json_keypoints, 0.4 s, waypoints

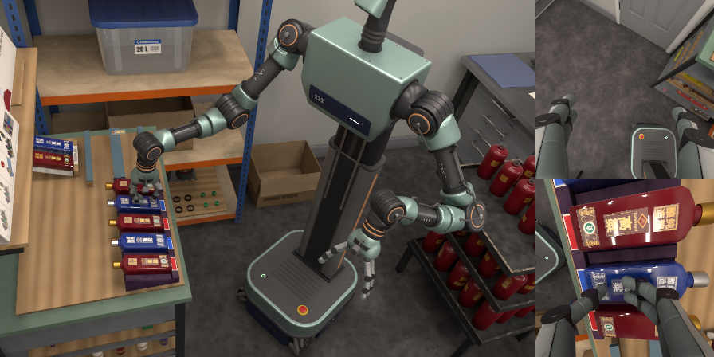R 575 -382 87, 10 -6 -99, 83 -55 12, 20, tips 0 -33 146, 12 3 146, -12 6 145. L 421 311 252, 43 0 -90, 0 -100 0, 126, tips 0 75 145, 12 -74 147, -12 -74 147. Base. Camera 1190 547 1331, -58 -41 -71, -67 73 13
{"right": {"points": [562.6, -374.6, 206.1, 558.4, -371.3, 84.5, 591.7, -393.2, 89.4], "thumb": [0.0, -32.7, 146.0], "index": [11.5, 3.4, 145.5], "middle": [-11.5, 5.6, 145.3]}, "left": {"points": [368.7, 310.7, 360.0, 420.9, 237.5, 252.0, 420.5, 383.6, 251.6], "thumb": [0.0, 75.1, 145.4], "index": [11.5, -74.1, 146.5], "middle": [-11.5, -74.1, 146.5]}, "base": [0.0, 0.0, 0.000]}

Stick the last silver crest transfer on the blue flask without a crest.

{"right": {"points": [559.0, -373.1, 206.7, 556.0, -370.5, 84.8, 592.5, -393.6, 91.2], "thumb": [0.0, -35.4, 145.9], "index": [11.5, 4.6, 146.5], "middle": [-11.5, 6.0, 146.0]}, "left": {"points": [369.6, 309.5, 360.4, 421.3, 236.9, 251.7, 420.8, 383.0, 252.1]}, "base": [0.1, 0.8, 0.000]}
